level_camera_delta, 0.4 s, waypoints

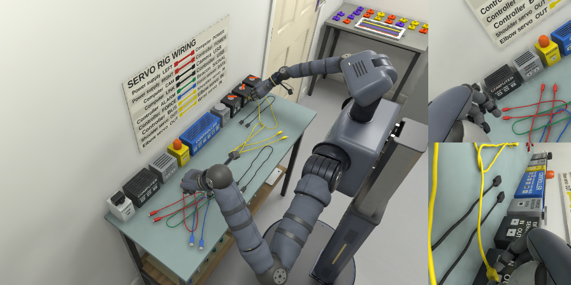R 219 1125 1398, -53 75 40, -59 2 -80, 4, tips 14 35 124, 15 63 127, 6 46 62, -10 43 56, -22 42 51. L -48 887 611, 6 100 8, 80 0 -60, 43, tips 15 -5 125, 15 -83 126, 6 -44 74, -10 -40 66, -21 -39 60. Base. Camera 1172, 0 73 68, 100 0 0

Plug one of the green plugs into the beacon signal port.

R520439478500499500505t501495500i499503500m500497508r500498506l501498505 L509583545514506489476t500483500i500516500m500500500r500500500l500500501 B500500500
